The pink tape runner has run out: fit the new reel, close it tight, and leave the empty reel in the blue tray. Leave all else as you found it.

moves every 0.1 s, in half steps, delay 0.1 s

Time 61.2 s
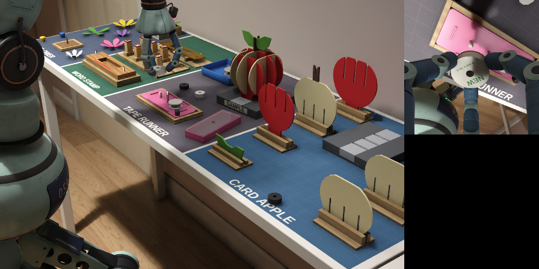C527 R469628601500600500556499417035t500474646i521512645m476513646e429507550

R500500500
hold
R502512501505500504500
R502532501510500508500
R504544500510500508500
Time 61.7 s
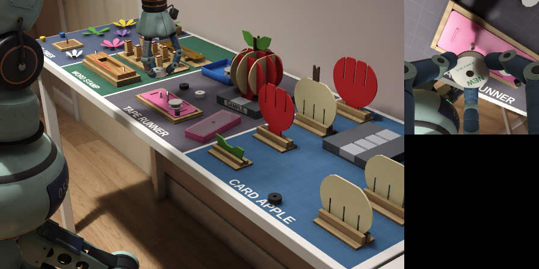C527 R469630601498600502556503417035t500474646i521512645m476513646e430507550

R504542502
R500536500
R500526500
R500522500
R500520500
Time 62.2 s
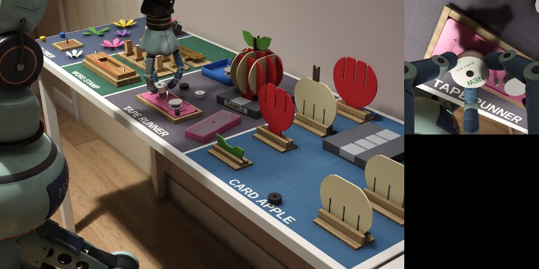C527 R469639602496600505556507417035t500474646i521512645m476513646e436510555

R500520500
R500520500
R500516500t499512495i491492496
hold
hold
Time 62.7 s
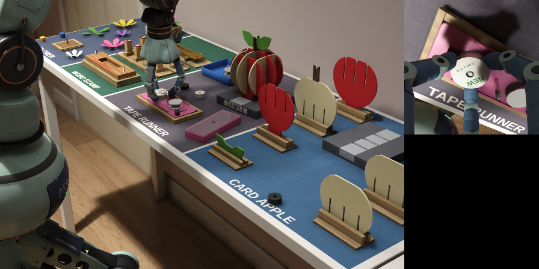C527 R469644602496600505556507417035t500475646i521512645m476513646e439512557

Rt500509496i493495497m508495497
Rt500503499i498498499m503498499
Rt500499500i501500500m499500500
Rt500497500i502501500m497501500
Rt500495500i504502500m496502500
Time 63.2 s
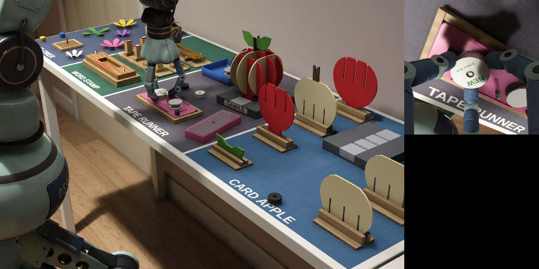C527 R469644602496600505556507417038t500473646i522513645m475514646e439512557

Rt500492500i508505501m493504500
Ri510506501m495504500
Ri511506502m495504501
R500500500i511506502m495504501
R500484500495500496500i511506503m495503502
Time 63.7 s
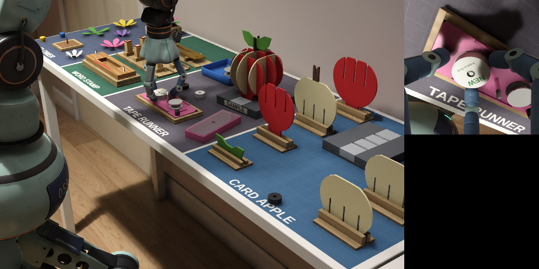C527 R469644602496600505556507417049t500465646i526515645m472517645e439512557

R501464498489500491500i510505503m495503502
R509446484492506494500i501500500m500500501
R521442465496512498500i496498499m502498499
R534458439498514499500i495497499m503498499
R545478419500514500500
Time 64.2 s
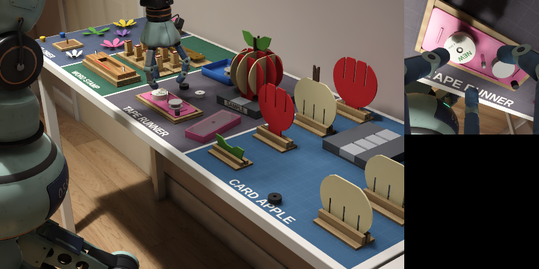C527 R472632596500600500551500414057t500465646i533519647m468518647e433508552

R550492411500512500500i498499500
R551498409500512500500
R549500408498512499500
R549502408498512499500
R549502414498510499500
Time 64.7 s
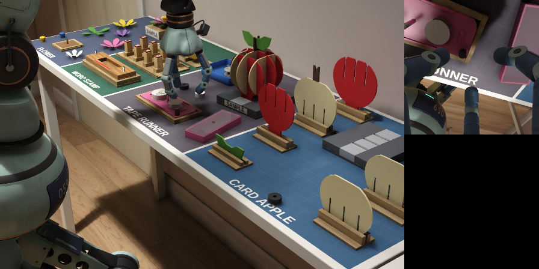C527 R486631572500600501540501409054t500465646i531518647m469518646e431507543

R548504416497510501500
R537506433498510499500
R526510453498508499500
R514508476
R505504493498502499500
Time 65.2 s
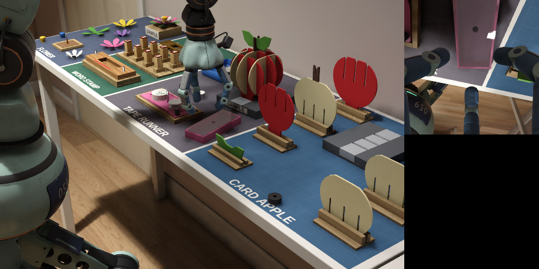C527 R496632554500600500532501405054t500465646i531518647m469518646e436508540

hold
hold
hold
hold
R498520499t500487500i511506500m489506500
R498540499t500486500i512507500m488507500
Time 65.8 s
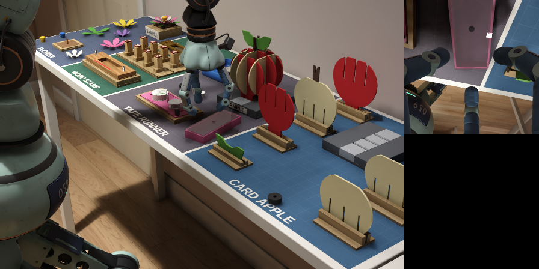C527 R497632554500600500532500405054t500465646i531518647m469518646e436509540

R500546500
R500542500t500496500
R498540499
R498536499
R500522500
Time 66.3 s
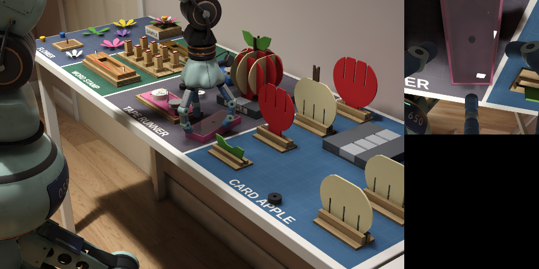C527 R496643554500600500532500405081t500451646i542524647m458524646e444513542

hold
R500500500
hold
Rt500506500i495497500m505497500
Rt500502500i498499500m502499500
Rt500507499i491495499m509495499
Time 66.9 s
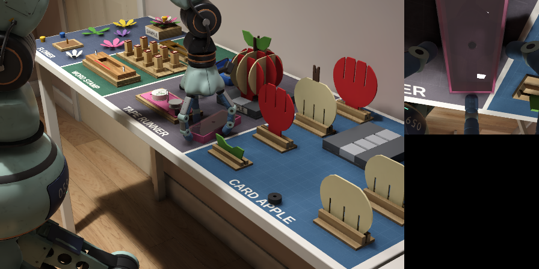C527 R496646554500600500532500405080t500452646i542524647m459524646e446514542

Rt500505500i496498500m504498500
Ri496498500m504498500
Rt500504501i497498501m503498501
Rt500503499i495497499m505497499
Rt500509498i487493497m512493497
Rt500514496i481489494m519489494
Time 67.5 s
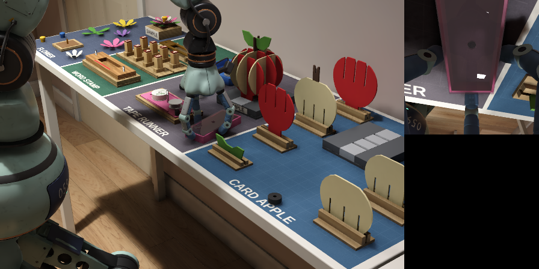C527 R496646554500600500532500405063t500460646i534520647m466520646e446514542

Rt500515496i481489494m519489494
R500496500m518490494
R500480500500494500500
R499460502502484501500
R495440507502462501500
R490430518500438500500
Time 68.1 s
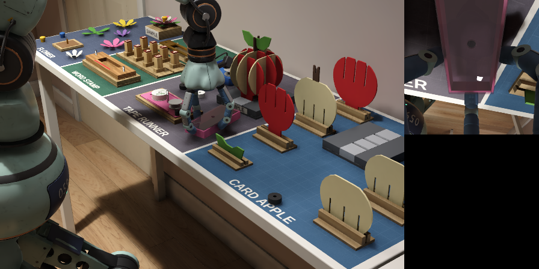C527 R496642554500600500537500407060t500461646i533519646m467519646e443512541

R477450545500426500500
R464474570500420500500
R456490584499420502500
R456498585501426503500
R455500587502428501500
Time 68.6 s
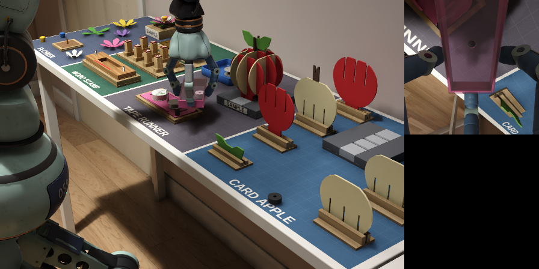C527 R489631567500600499587499451060t500461646i533519646m467519646e432507542

R457500582502432501500
R467500564502446501500
R477502545502462501500
R488502523502480501500
Ri482488494
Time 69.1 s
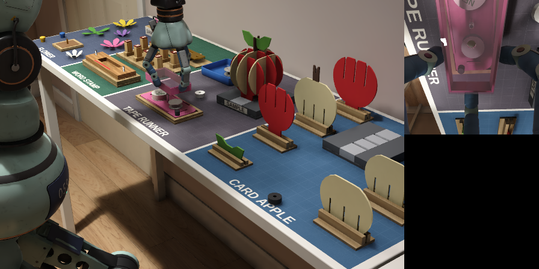C527 R479631586501600499600499504060t500461646i533519646m467519646e431507547

hold
hold
R503514499500502506500
R505530498499502513500
R504538500499500513500
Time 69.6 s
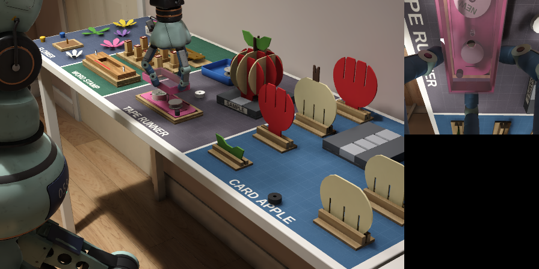C527 R478632587499600500600501507060t500461646i533519646m468519646e433508548

R502534501499500508500
R500526500
R500522500
R498518499
R500512500
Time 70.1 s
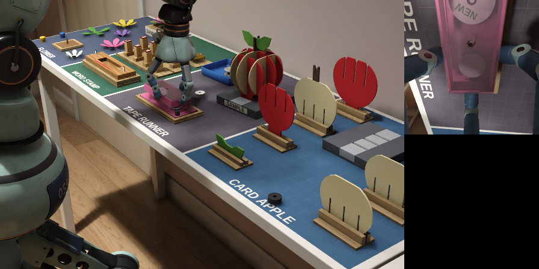C527 R479640587492600499599508507060t500461646i533519646m468519646e440512552

R503506499501500498500
R504504500500500494500
R503502499501500492500m516490495
R500502500503500493500
R497502501503500493500
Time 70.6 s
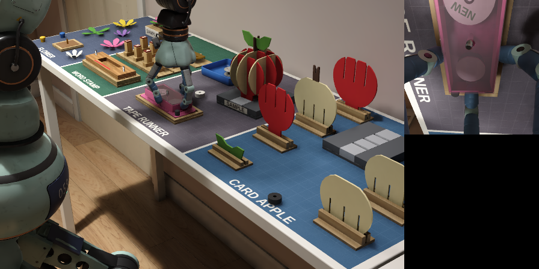C527 R479642587496600499600504507060t500461646i534518646m468519646e441512552

R497502501500500494500
R497502501
hold
hold
hold
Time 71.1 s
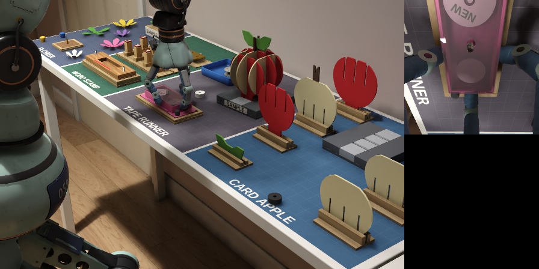C527 R479643587500600500600500507060t500461646i533519646m468518646e439511552

hold
hold
hold
R498502499
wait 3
Rt500507499i491494498m508495498
Rt500499500i499500500m501500500
Rt500498500i502501500m498501500
Rt500496500i503502500m497502500
Rt500493500i506503500m493504500
Ri506503500
Rt500497500i504502500
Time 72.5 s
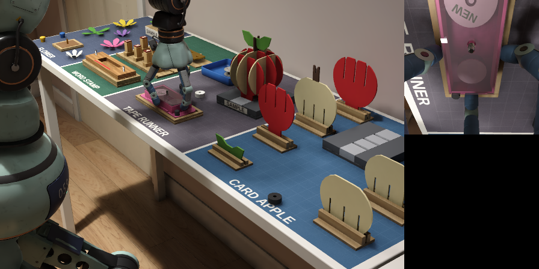C527 R478643587500600500600500507070t500456646i537521646m464521646e439511552

hold
R502488501
R500470500500498500500
R501458503500476500500
R505456509500440500500m500500501
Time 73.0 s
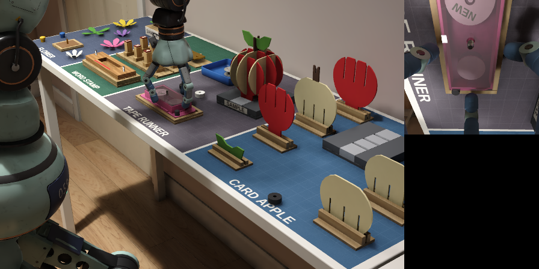C527 R479640587500600500600500507077t500453646i541523646m460523646e438510551

R512466518500414500500
R521472528500406500500
R529482538502408501500
R536490550501410503500
R541496558500408500500
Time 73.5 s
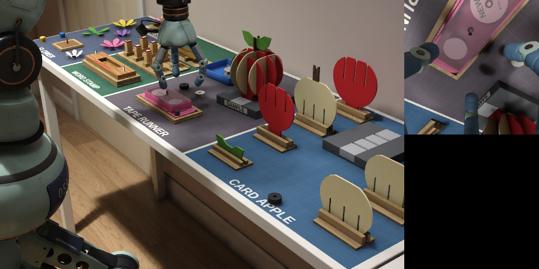C527 R483631593500600500570500572078t500453646i541523646m459523647e436509551

R544502562500410500500
R539508553502408501500
R526512537502408501500
R514510519501428498500
R505504509501464498500
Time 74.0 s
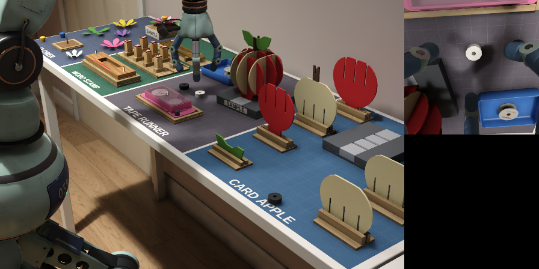C527 R492632607499600500490500600078t500453646i541523646m459523647e444516560

hold
hold
hold
R501516498t500512501i490494500m510494500
R500532500
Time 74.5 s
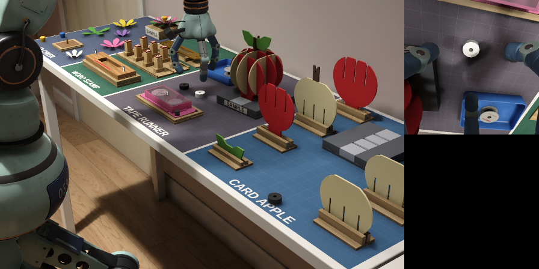C527 R493633608500600500475500597077t500454646i540523646m460523647e445516561

R502536501t500512500i489494500m511494500
R502534501t500504500i493496500m507496500
R500532500t500505498i494497498m506497498
R500532500t500505500i496498500m504498500
R500532500t500503499i496498499m504498499
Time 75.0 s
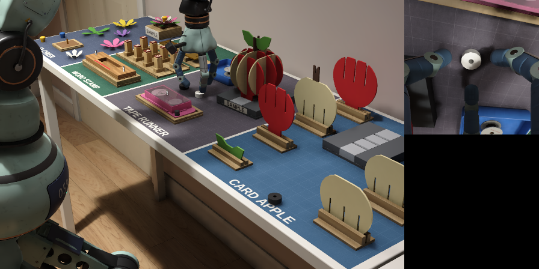C527 R493642608500600500475500597046t500468646i527515646m473515646e449520564

R500530500t500508498i490494497m511494496
R500518500t500501500i498499500m502499500
Rt500506499i493496498m507496498
Rt500499501i501501501m499500501
Rt500498501i504502502m496502502
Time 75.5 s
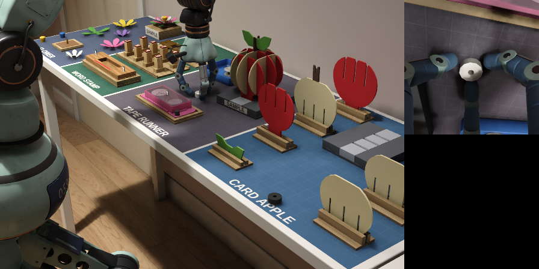C527 R493648608500600500475500597030t500475645i519511644m481511645e451522566

Rt500502501i500500502m500500502
Rt500503501
Rt500504500m504498500
Rt500504500i496498500m504498500
Rt500505500i496498500m504498500
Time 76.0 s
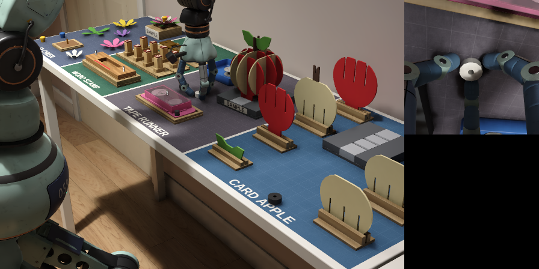C527 R493647608500600500475500597029t500477646i520511646m481511646e451522566

Ri496498500m504498500
Rt500504500i496498500m504498500
Rt500502499i497498498m503498498
Rt500508496i489494494m511493494
Rt500514493i482490489m518489489
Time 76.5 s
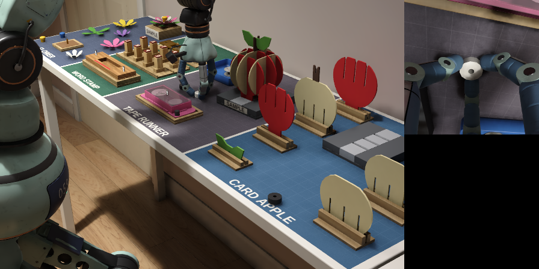C527 R493647608500600500475500597021t500481647i516509646m484509647e451522566

R500498500t500516492i481489489m519489488
R500482500500490500500i482489490m518489489
R500462500500476500500i483489490
R499448497500452500500
R499442497502428501500
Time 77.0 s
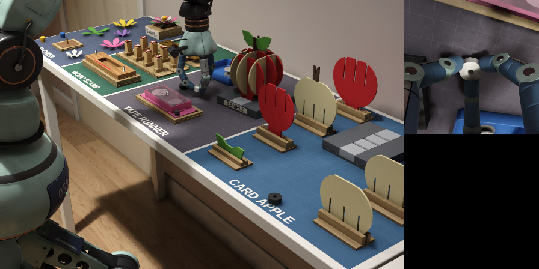C527 R493642608500600500463500593019t500482646i515509645m486509646e449520564

R493448495502416501500
R488456493499414502500
R478466486499414502500
R470476479500414500500
R460488472500416500500
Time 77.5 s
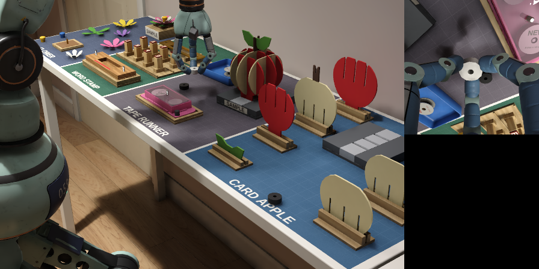C527 R490630606500600500408500539019t500482646i515509645m486509646e442514558

R455496468500416500500
R451500467499414502500m517488489
R451500467499416502500
R457500469501426503500
R463500474502438501500
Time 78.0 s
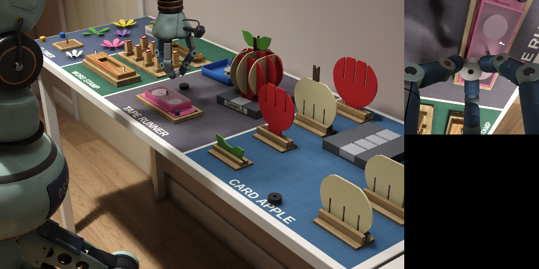C527 R477629597500600500407500462019t500482646i515509645m486509646e434509551

R480500485500464500500
hold
hold
hold
R500516500500498500500
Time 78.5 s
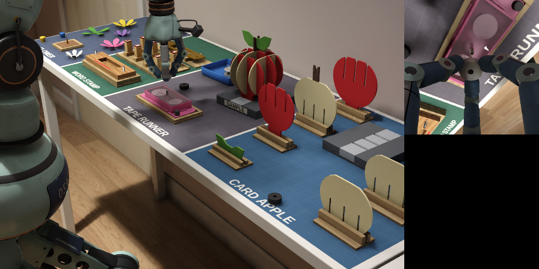C527 R474629594500600500418500443019t500482646i515509645m486509646e430507548

R500530500500496500500i484489490m516488489
R501530498500496500500
R501520498
R500518500
R499518502
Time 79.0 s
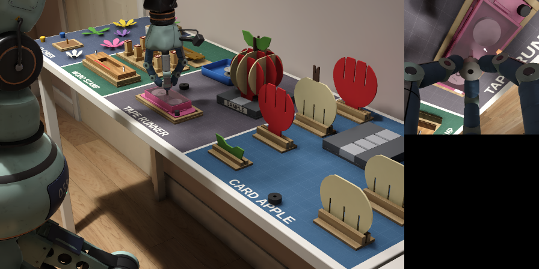C527 R474635594500600500419500441019t500482646i515508645m486508645e433508551

R500516500
R500516500
Rt500516492m515488490
hold
hold
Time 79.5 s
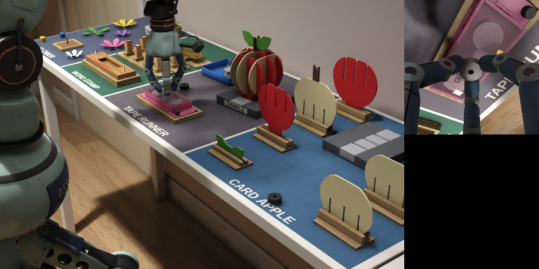C527 R474638594500600500419500441019t500482646i515509645m486509645e436510553

R499502502500546500500
R499502502500592500500
R501502503500610500500
R501502503500612500500
R501502503498614499500
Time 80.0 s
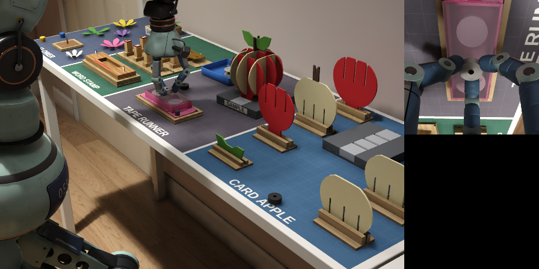C527 R474638594500600501400500501019t500482646i515508645m486509645e436510553

R501502503498612499500
R501502503500614500500i483489490m515486490
R502502501500610500500
R502502501500610500500
R502502501500614500500
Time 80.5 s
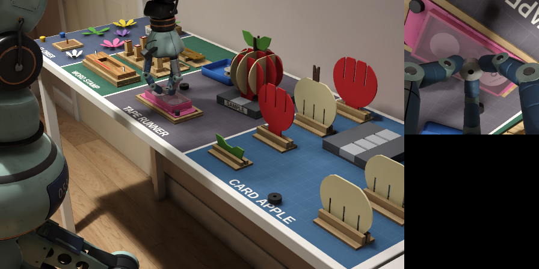C527 R474639594500600500450500587019t500482646i515508645m486508645e436510553

R502502501500612500500
R502502501500614500500
R502502501500614500500
R502502501500612500500
R503502499498614499500
